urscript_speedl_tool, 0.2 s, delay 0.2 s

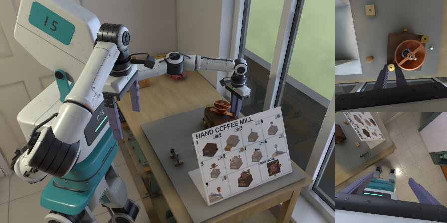R -141 517 658, 0 100 0, -28 0 -96, 128. L 303 876 1153, 0 100 -1, -45 1 89, 22. Base. Camera 1001, -3 60 80, 100 4 0

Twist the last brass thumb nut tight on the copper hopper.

speedl(in_tool([0.000, 0.000, 0.000, 0.00, 0.00, 0.00]), a=5) # right
rq_move(0) # right
speedl(in_tool([0.000, 0.000, 0.000, 0.00, 0.00, 0.00]), a=5) # left
rq_move(180) # left
set_base([0.000, 0.000, 0.00])
